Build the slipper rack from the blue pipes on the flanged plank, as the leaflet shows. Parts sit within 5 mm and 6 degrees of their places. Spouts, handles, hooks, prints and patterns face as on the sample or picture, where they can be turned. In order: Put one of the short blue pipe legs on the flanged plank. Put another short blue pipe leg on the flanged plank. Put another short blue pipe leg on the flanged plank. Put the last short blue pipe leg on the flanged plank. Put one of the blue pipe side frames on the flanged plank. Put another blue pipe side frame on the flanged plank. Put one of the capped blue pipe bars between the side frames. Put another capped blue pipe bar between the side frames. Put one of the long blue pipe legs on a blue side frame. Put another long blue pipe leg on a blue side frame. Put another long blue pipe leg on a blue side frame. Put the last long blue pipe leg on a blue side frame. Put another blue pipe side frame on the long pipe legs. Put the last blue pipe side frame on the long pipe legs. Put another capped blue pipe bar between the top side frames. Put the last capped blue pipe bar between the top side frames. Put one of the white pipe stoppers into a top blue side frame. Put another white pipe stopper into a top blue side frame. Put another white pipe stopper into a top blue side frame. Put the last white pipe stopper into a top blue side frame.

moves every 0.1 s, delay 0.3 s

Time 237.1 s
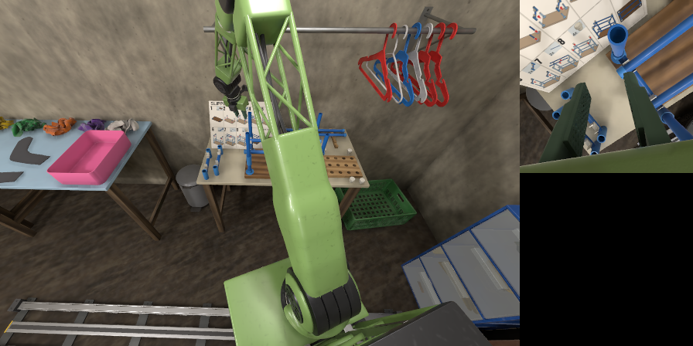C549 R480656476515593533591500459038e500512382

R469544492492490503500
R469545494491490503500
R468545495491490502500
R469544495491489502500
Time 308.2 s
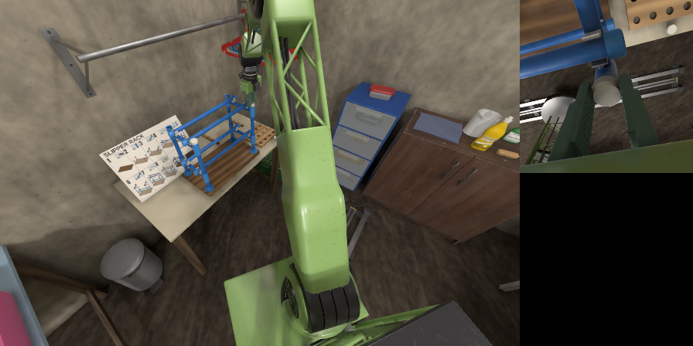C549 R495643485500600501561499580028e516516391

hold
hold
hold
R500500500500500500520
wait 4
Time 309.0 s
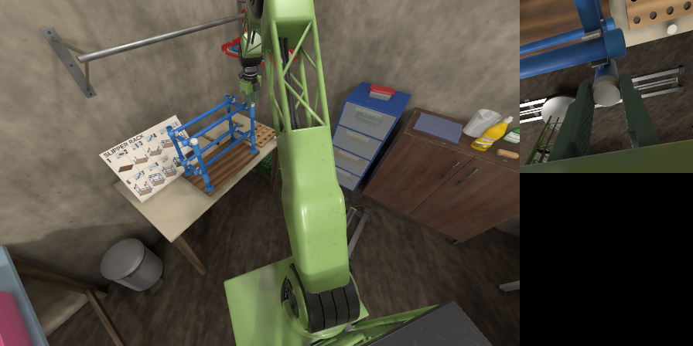C549 R495643485500600500561499580032e516516391

R501495500
R502489500
R508482500
R516479500501501501500
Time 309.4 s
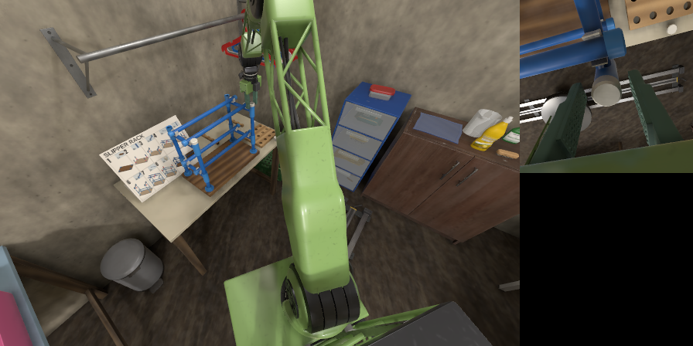C549 R495643485500600500561499580049e516516391

R528485501
R538495502501502502500
R539512508501503502500
R536523514502503502500
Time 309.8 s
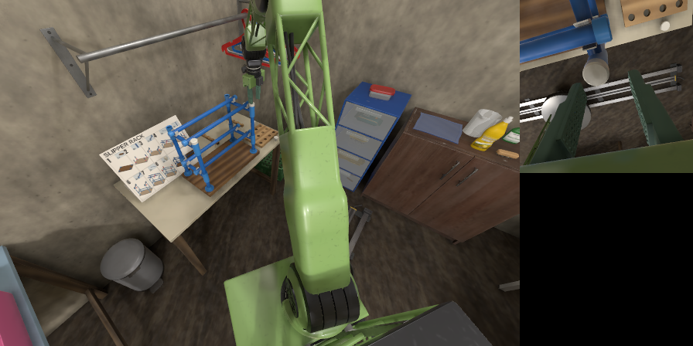C549 R500635485500600502561499579048e519512388

R526535521502503503500
R519542525502504503500
R514545527503504502500
R511546528503504502500
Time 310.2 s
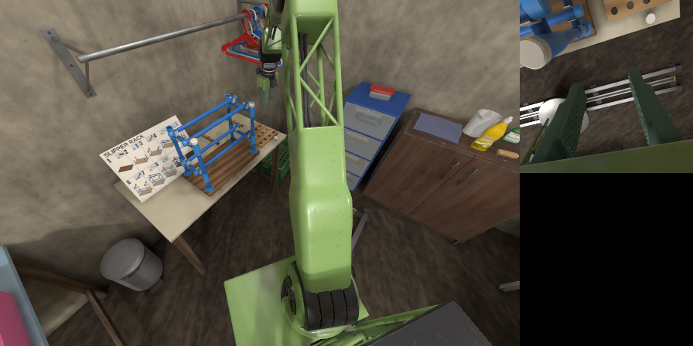C549 R515642490496600504564500577048e528513391

R512545528503504503500
R513544529503504503500
R517543529503504503500
R519542529504504503500
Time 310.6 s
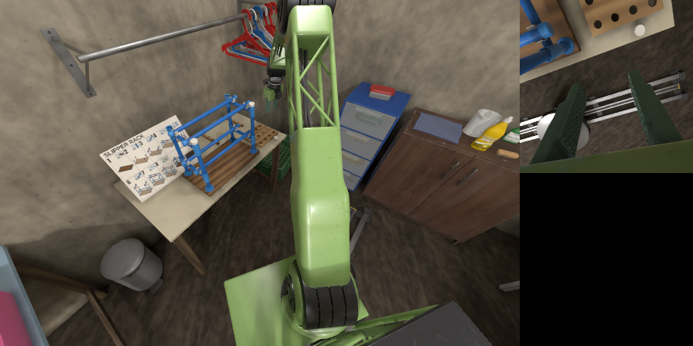C549 R521661502493599507569500573048e532526404

R519543525504504503500
R517545520504505503500
R512550515504505503500
R507552511504504503500
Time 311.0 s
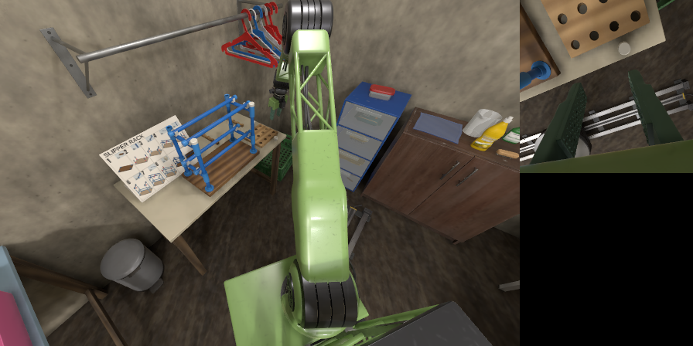C549 R529680514489599512573500568048e538542416

R504549506503503502500
R502544502502503502500
R500533500502502502500
R500521500
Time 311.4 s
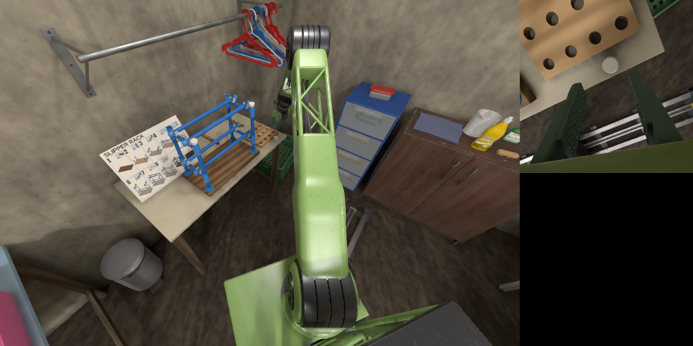C549 R533702520485597518577500563049e542557426

R500509500501501500500
hold
hold
R500500500
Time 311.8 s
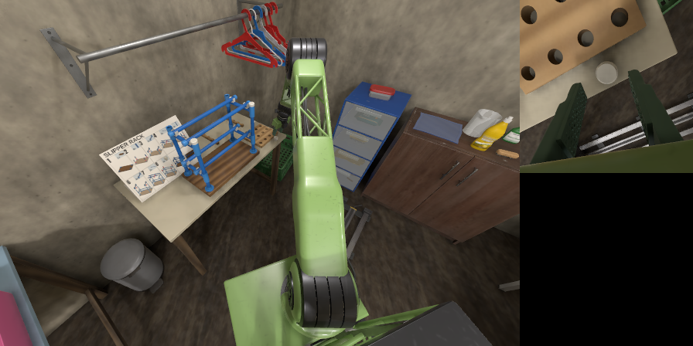C549 R534714520484597520579501561048e543567430

hold
R499504500
R499510501
R498520502
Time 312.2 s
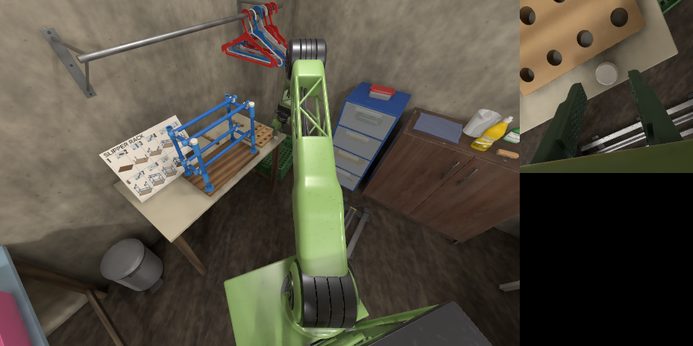C549 R534715520484597520579500561048e543567431

R498527503
R498525503
R498517503
R499509501
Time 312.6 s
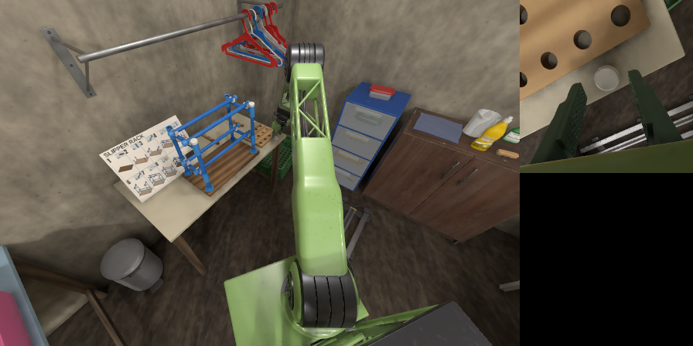C549 R533721521484597520579500561048e543570432

hold
hold
R500499500500499500460
R500500500500499500460
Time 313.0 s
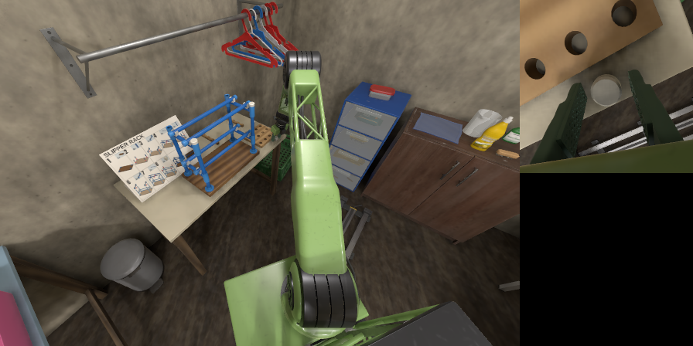C549 R532727522484597520579500561048e542577435

R500500500500500500460
R500500500500501500465
hold
hold
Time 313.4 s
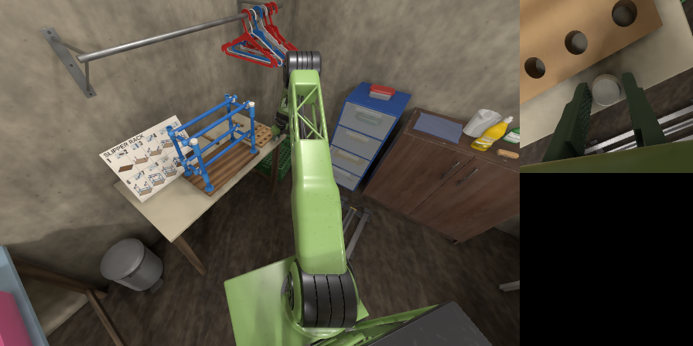C549 R532727522484597520579500562030e543577435

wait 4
R500499500
R500494500
R501489499
R501481498500499500500
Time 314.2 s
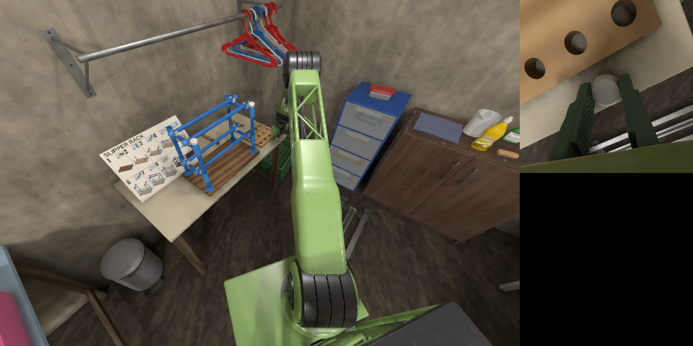C549 R532727522484597520579500561028e542577435

R501474498
R502464497500498500500
R502455497500498500500
R500449496500497500500
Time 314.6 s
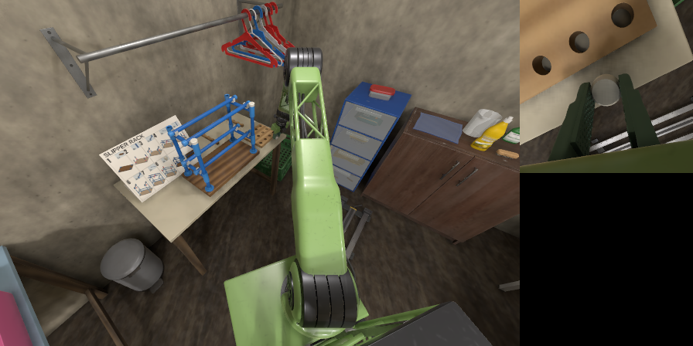C549 R533722522484597520579500561028e543573433

R496448495499497500500
R490448494499497500500
R484450493500497500500
R476454491500496500500
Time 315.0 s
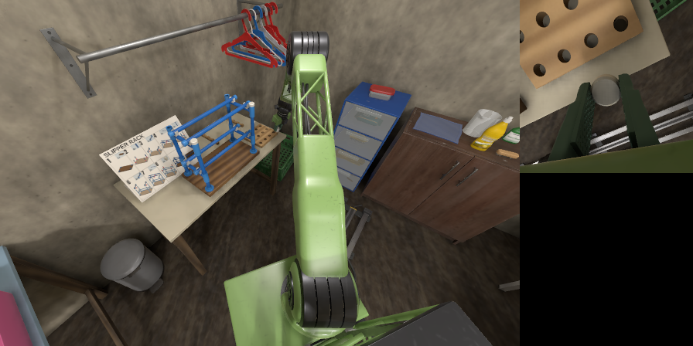C549 R533704520483596520577500564028e543560427

R469459490500496500500
R462464491500497500500
R460466492499497500500
R460465494499497500500
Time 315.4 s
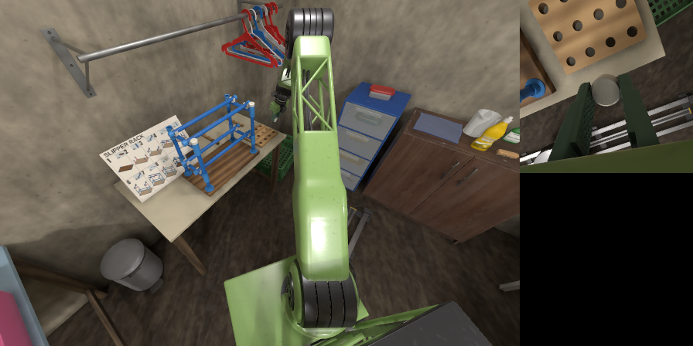C549 R526682517482597519574500568028e539545418

R461464496500497500500
R462462497500496500500
R464461499500496500500
R465460501500497500500
